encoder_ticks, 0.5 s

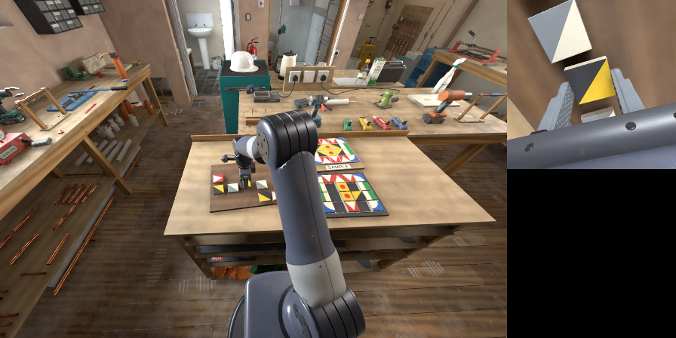R joints -21 47 76 0 56 106, 541 186 38, 1 0 -100, 100 9 1, 47. Torso joints 508. Base. Camera 22 154 674, 69 -1 -72, -1 -100 0
1807,2587,2913,2046,2684,3256,47,508,0,0,2048

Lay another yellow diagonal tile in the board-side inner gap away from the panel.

1889,2507,2987,2047,2690,3180,41,508,0,0,2048
